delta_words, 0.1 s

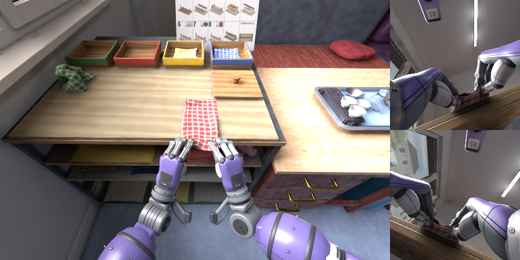R 54 408 289, -36 3 93, 0 -100 3, 0, tips 13 40 124, 22 49 125, 4 49 126, -12 47 122. L -18 410 290, 39 3 92, 0 100 -4, 0, tips 16 -41 125, 22 -54 127, 3 -45 125, -12 -47 122. Base. Head 0 50. Camera 435, 0 77 64, 100 0 0

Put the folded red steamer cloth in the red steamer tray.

R up 11 away 2 tipnear 4 tipleft 1 open 1t508541475i495475486m501485491r500501500 L up 12 away 2 tipnear 4t505455473i496529485m503511493r500499500 B500500500 E500500
